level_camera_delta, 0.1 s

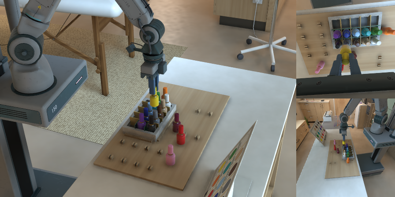R -2 845 1303, 1 100 0, 40 0 92, 16. Base. Camera 1043, -1 56 83, 100 3 0

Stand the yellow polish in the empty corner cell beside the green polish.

R490498565500500500484 B500500500
